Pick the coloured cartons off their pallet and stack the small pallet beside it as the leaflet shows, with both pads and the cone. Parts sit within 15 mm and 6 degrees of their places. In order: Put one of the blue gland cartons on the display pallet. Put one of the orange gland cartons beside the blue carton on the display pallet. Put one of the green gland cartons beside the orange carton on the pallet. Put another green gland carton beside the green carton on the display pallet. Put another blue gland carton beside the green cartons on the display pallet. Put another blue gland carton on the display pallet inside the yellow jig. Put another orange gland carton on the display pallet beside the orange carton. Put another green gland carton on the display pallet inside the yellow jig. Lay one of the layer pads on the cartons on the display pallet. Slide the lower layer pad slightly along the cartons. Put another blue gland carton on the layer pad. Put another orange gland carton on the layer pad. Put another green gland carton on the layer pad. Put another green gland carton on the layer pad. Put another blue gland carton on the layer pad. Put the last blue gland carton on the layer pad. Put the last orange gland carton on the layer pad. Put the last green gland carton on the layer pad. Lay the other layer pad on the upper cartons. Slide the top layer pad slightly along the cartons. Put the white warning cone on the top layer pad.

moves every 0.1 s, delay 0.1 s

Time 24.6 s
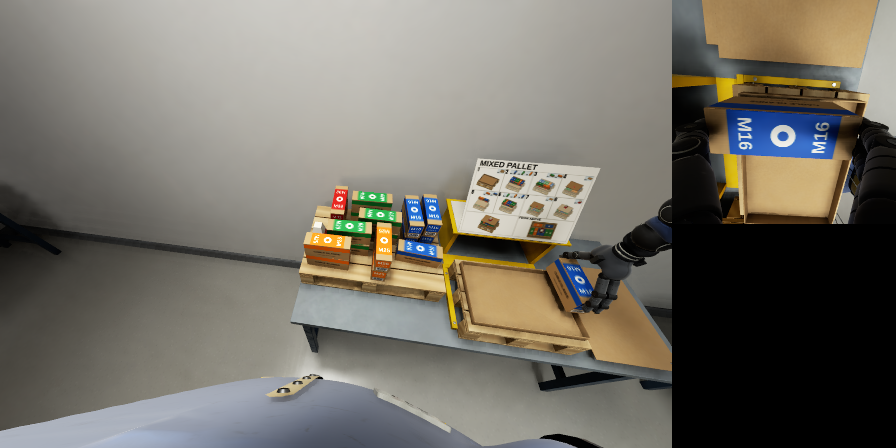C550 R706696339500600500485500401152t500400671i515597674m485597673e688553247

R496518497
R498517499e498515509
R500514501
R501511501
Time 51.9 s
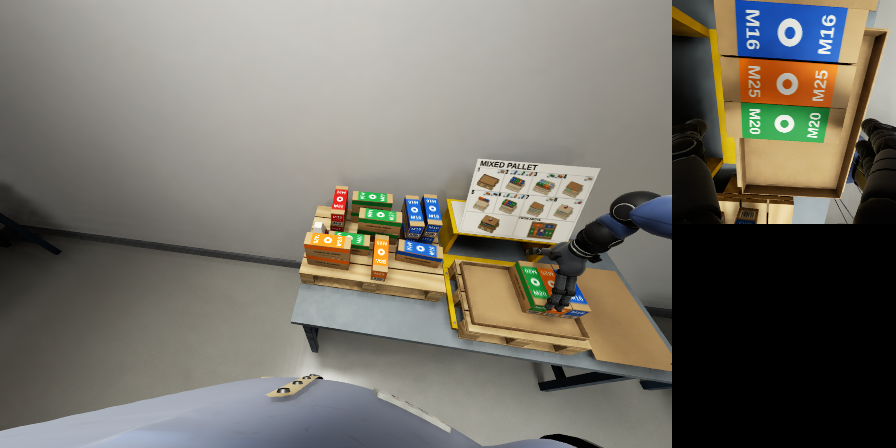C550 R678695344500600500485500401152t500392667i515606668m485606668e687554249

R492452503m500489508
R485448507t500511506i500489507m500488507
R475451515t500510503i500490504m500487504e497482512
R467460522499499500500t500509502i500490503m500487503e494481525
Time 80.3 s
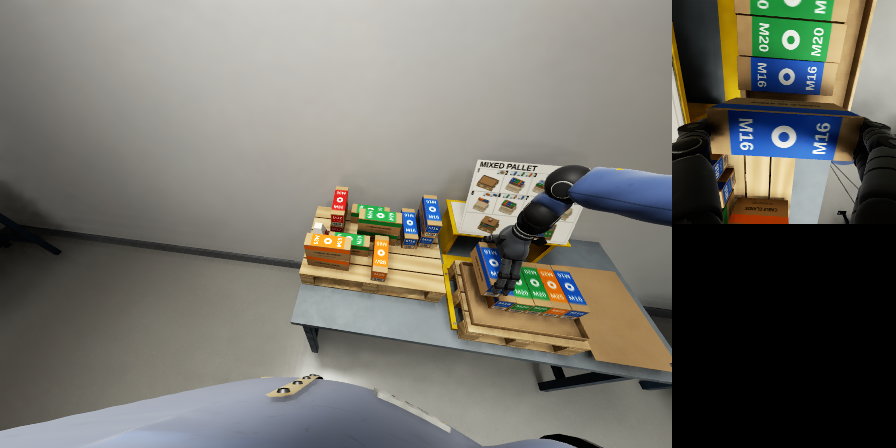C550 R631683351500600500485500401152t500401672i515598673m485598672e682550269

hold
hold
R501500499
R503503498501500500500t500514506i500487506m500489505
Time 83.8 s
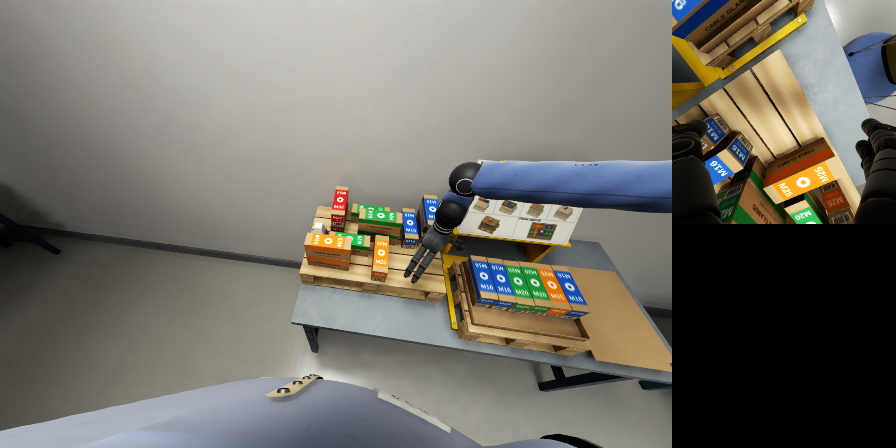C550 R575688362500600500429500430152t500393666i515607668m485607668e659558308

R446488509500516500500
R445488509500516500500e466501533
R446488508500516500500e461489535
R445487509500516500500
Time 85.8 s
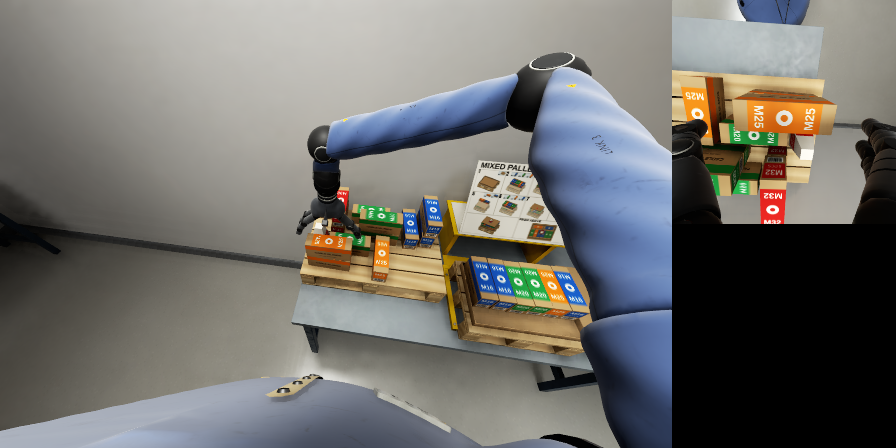C550 R489671378500600500401500516152t500393666i515607668m485606668e585543354

R498506500
R498519501500499500500
R499528501499498500500
R499529500
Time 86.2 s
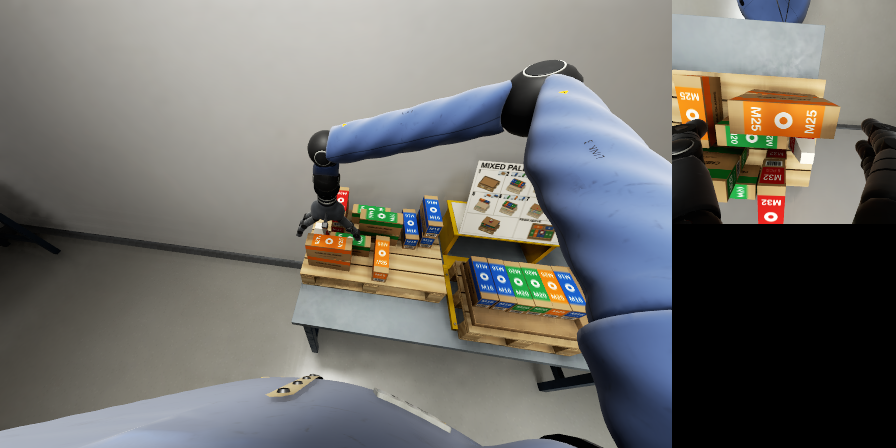C550 R489676379500600500401500515152t500393666i515607668m485606668e585546355

R499526499
R499523499e496514501
R499516499e496509502
Re498505501
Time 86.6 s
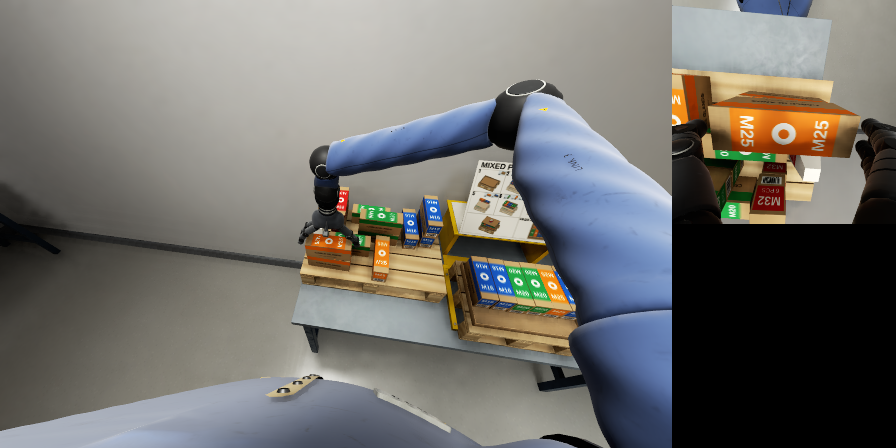C550 R489687379500600499401500514152t500393666i515607668m485606668e582553355

hold
hold
R499500499
hold
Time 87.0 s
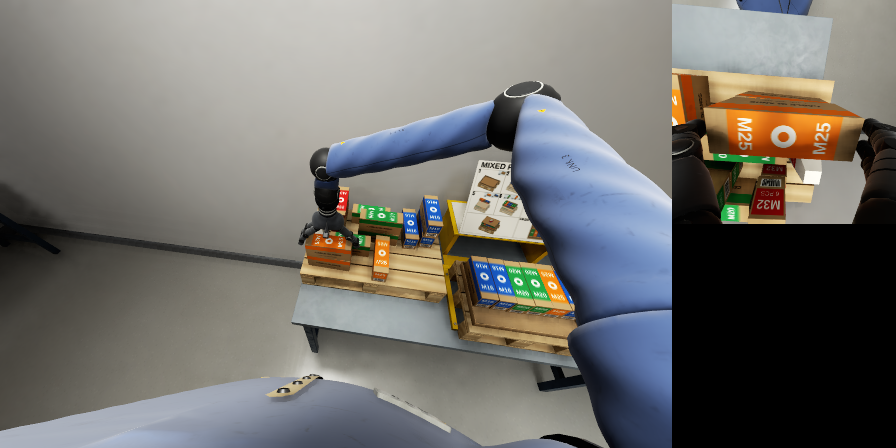C550 R489688379500600499401500514152t500393666i515607668m485606668e582554355

Rt500502502i500495504m500496503
Rt500503503i500494504m500495504
Rt500503503i500493504m500495504
Rt500505504i500493504m500494504
Rt500507504i500499500m500494504
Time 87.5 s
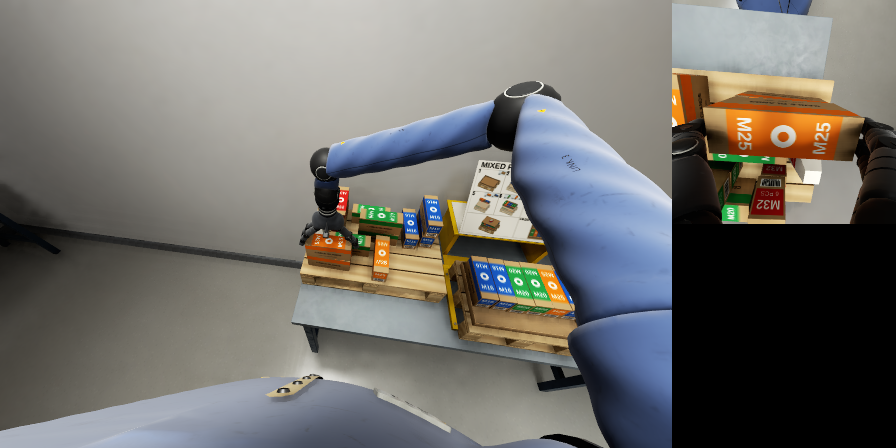C550 R489688379500600499401500514152t500395669i515602671m485603671e582554355

Rt500503502m500498501
Rt500509504i500495502m500494502
Rt500514506i500489505m500488504
R500498499t500520508i500485506m500484506
R505488497i500485506
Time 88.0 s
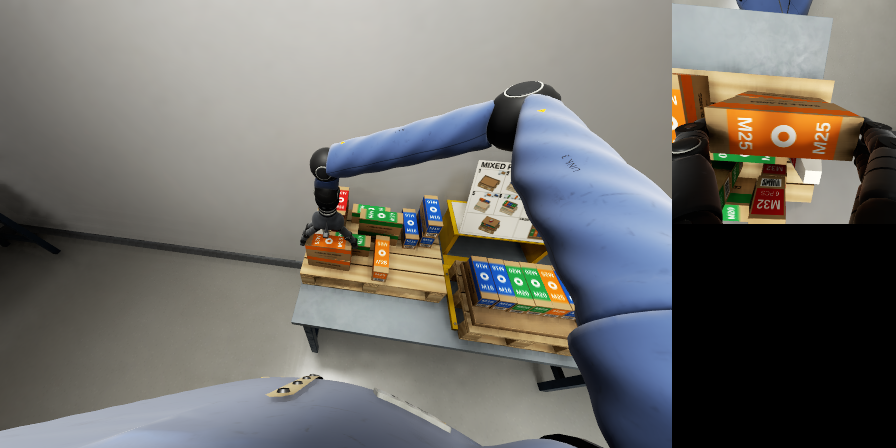C550 R489687379500600499401500514152t500400671i515599672m485599673e583554355

R513479494t500516507i500486506
R529481489m500486506
R543490484
R551496482e548495484
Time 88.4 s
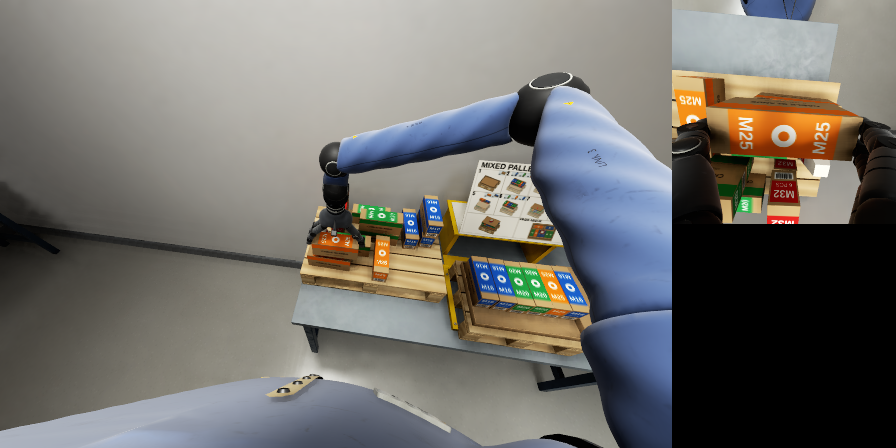C550 R501682375500600500401500514152t500401672i515598673m485598673e596550351

R552498482e547494482
R551499482500500499500e545494481
R550499482e545495479
R550498482
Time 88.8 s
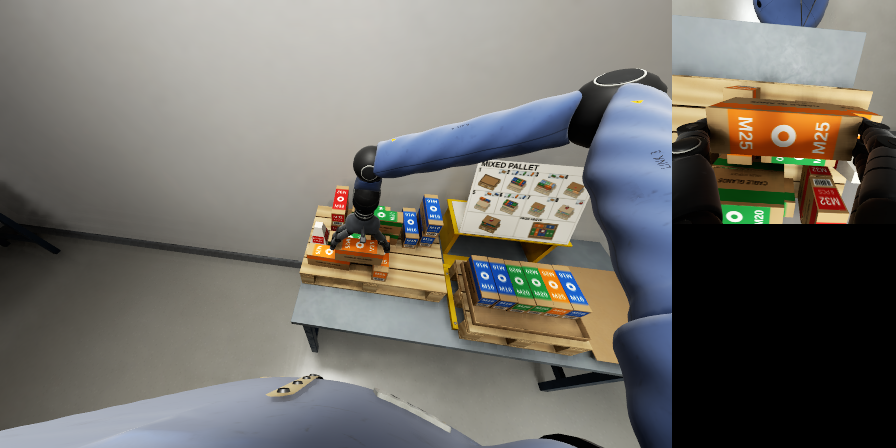C550 R522681367500600500401500514152t500401672i515598673m485598673e615546343

R551499481
R551498482e547496471
R552499482e545497469
R551498482e544496467
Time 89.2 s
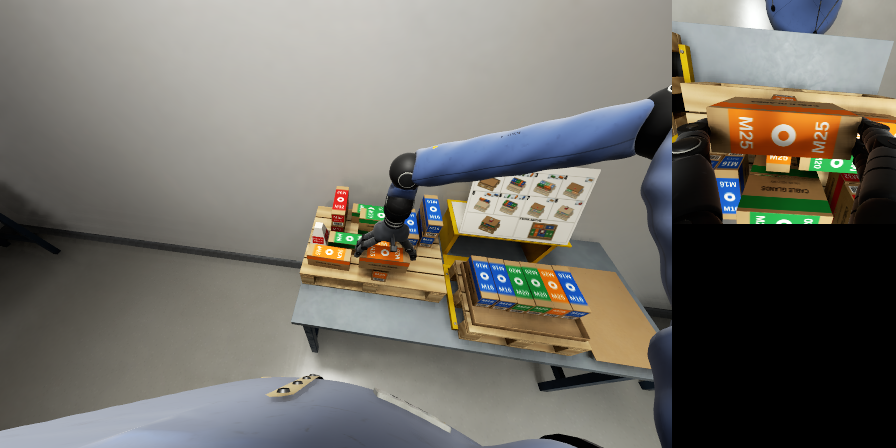C550 R544681360500600500401500514152t500401672i515597673m485597674e635545331

R550498482e543496465
R550498482e543497462
R551499482e541500460
R551498482e538498459
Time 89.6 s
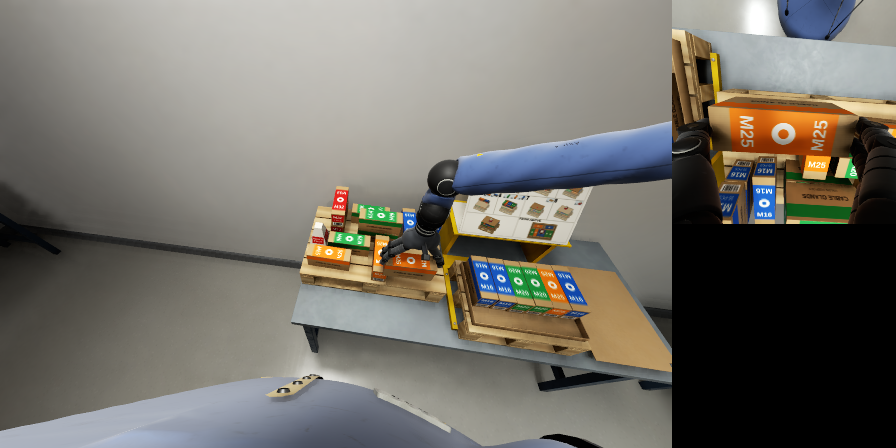C550 R566681352500600500401500514152t500401672i515597674m485597674e653543315

R551498482e537497457
R551498481e535500455
R551498481e535499452
R550498482e532499452
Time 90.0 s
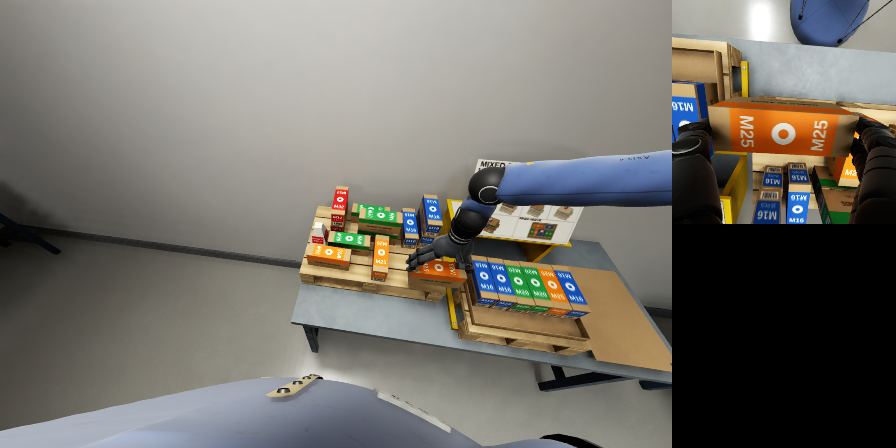C550 R588681345500600500401500514152t500401672i515597673m485597674e668542296

R551498482e529503451
R551499482e530514445
R551499481e527516444
R551498481
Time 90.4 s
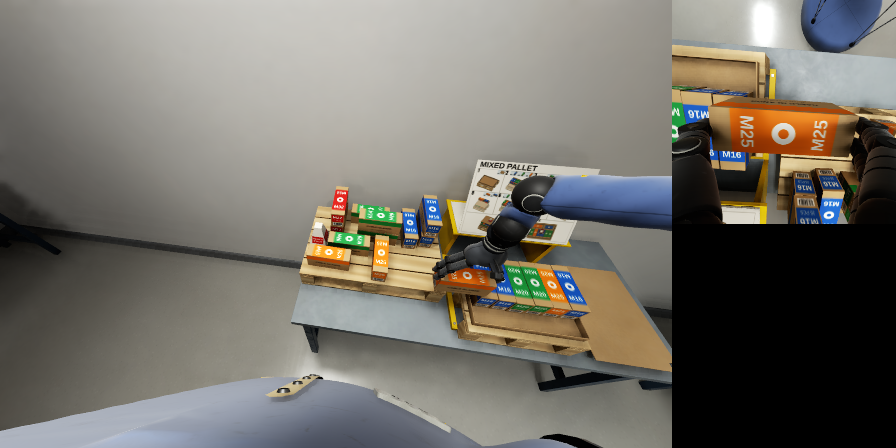C550 R610682337499600500401500514152t500401672i515597673m485597674e680546273

R550497482t500514506i500487505
R551498482
R551498482e513502453
R551498482e511502454
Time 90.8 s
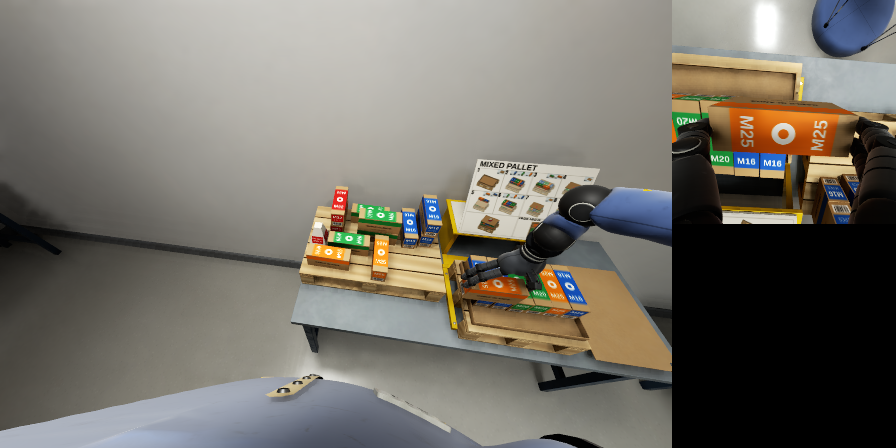C550 R632682330499600500401499514152t500401672i515597674m485597674e687547252

R550498482
R551498481e508512454
R551498481e505512458
R551498481
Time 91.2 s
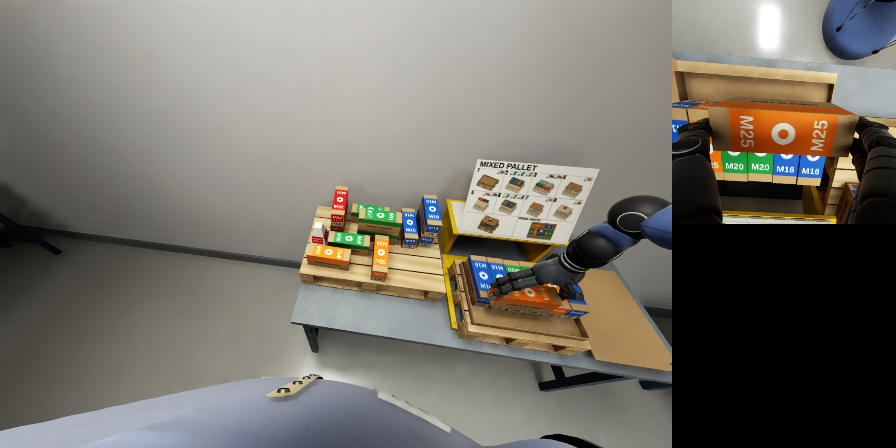C550 R654682323499600500401499514152t500401672i515597674m485597674e690551232

R550498482
R550497482
R550498482
R547498483
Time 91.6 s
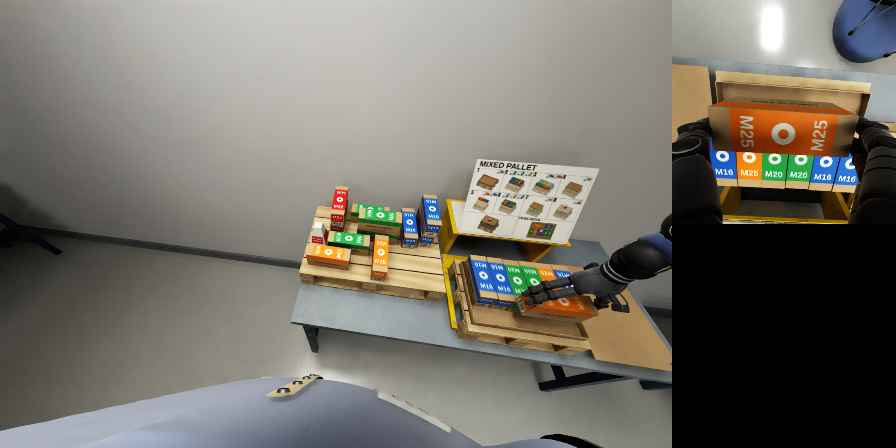C550 R675682315499600500401499514152t500401672i515597674m485597674e691553217

R541498485
R524497491
R507497496
hold
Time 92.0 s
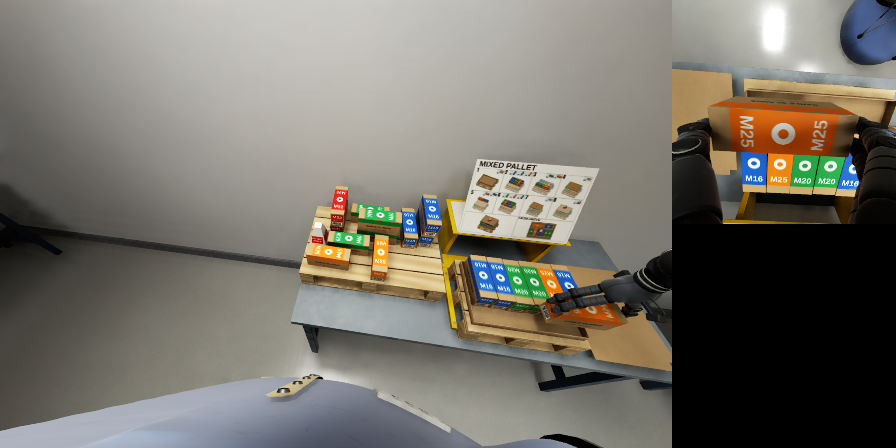C550 R687682311499600500401499514152t500401672i515597674m485597674e690554212

hold
hold
hold
R498512499500500499500
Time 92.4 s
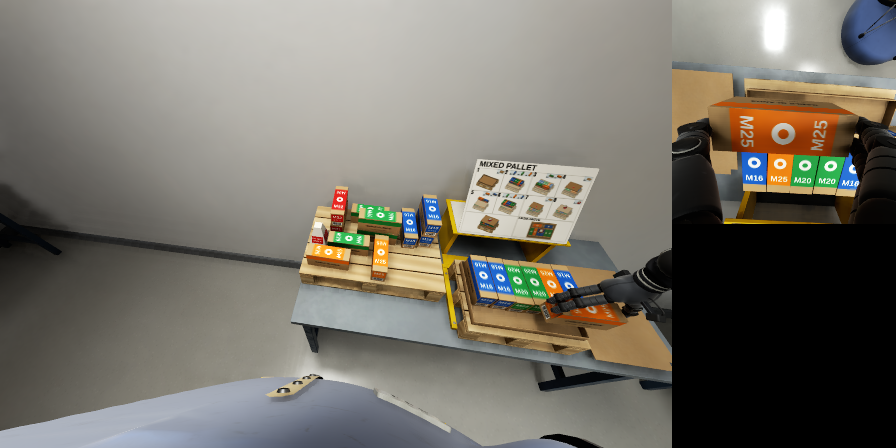C550 R687682311500600500401500514152t500401672i515597674m485597674e691554212

R497526500
R496535500e501503520
R497535500e501501519
R498529499e499505513
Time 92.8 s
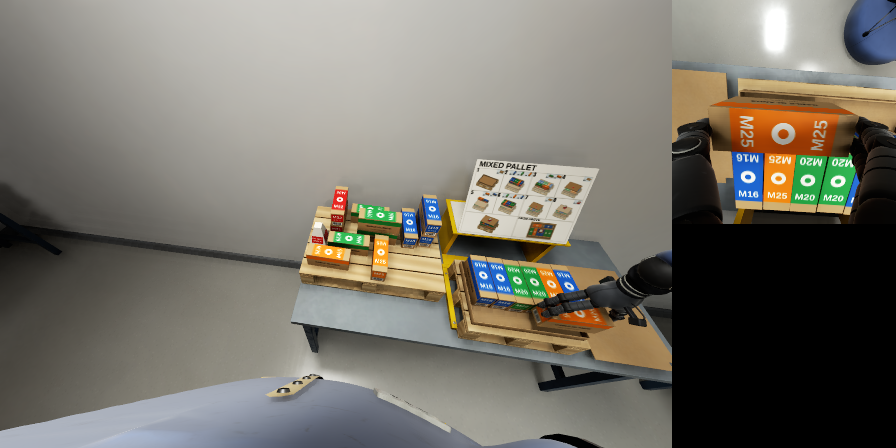C550 R686696312500600499401501514152t500401672i515597674m485597674e691555219

R499522498e499511508
R499517497
R501513498t500513505i500486505
R500506500
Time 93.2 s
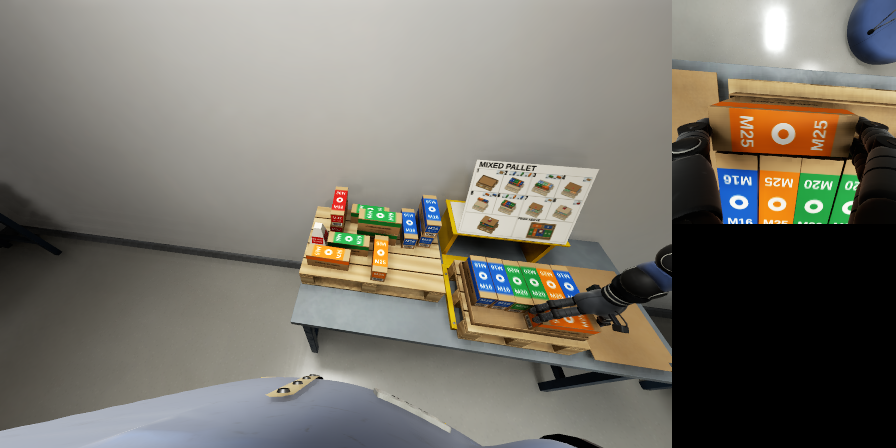C550 R687705311500600499401500514152t500401672i515597673m485597674e691558222

hold
hold
R500500499
R500501499t500510505i500491504m500492504
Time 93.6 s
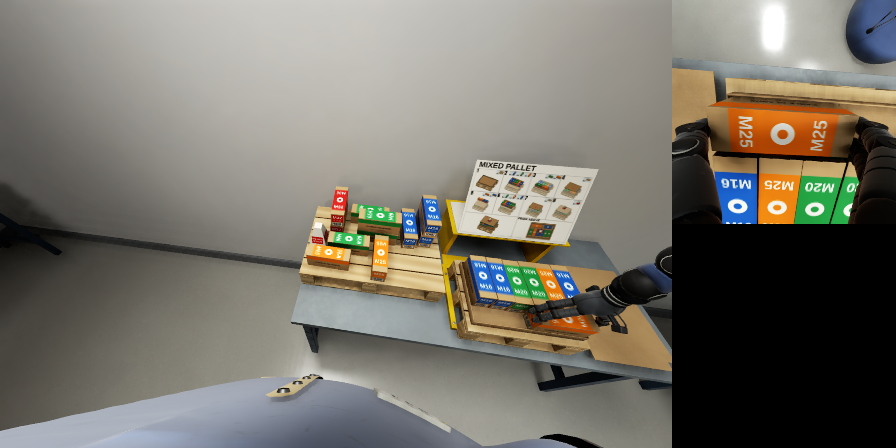C550 R687705312499600500401499514152t500400671i515596674m485596674e691558222

R499500499t500503502i500497502m500497502
Rt500499500i500501500m500501500
R499499499t500498499i500502499m500502499
R499496500t500498498i500502498m500502498
